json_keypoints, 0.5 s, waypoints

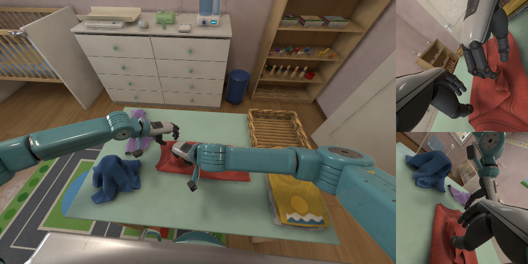R 406 88 849, 16 7 -98, 57 81 15, 33, tips 15 23 124, 21 71 125, 4 71 125. L 489 157 852, 16 -8 -98, -61 78 -16, 34, tips 15 -22 125, 21 -71 125, 4 -71 125. Base. Camera 136 6 1375, 61 5 -79, 9 -100 0
{"right": {"points": [387.2, 80.1, 967.6, 391.1, 67.0, 845.5, 421.4, 109.9, 853.4], "thumb": [14.9, 22.9, 124.2], "index": [21.4, 71.0, 125.4], "middle": [3.7, 71.0, 125.0]}, "left": {"points": [470.8, 166.3, 970.4, 473.2, 177.9, 848.0, 505.8, 135.8, 856.5], "thumb": [15.1, -22.1, 124.8], "index": [21.4, -70.7, 125.3], "middle": [3.8, -71.4, 125.2]}, "base": [0.0, 0.0, 0.000]}

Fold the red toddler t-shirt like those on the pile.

{"right": {"points": [387.9, 179.4, 959.2, 384.1, 153.5, 839.1, 392.1, 206.2, 839.4], "thumb": [15.0, 22.6, 124.2], "index": [21.3, 71.1, 125.3], "middle": [3.7, 71.1, 125.0]}, "left": {"points": [510.7, 179.5, 955.7, 505.6, 205.8, 835.6, 515.5, 152.8, 835.7], "thumb": [15.0, -22.3, 124.7]}}
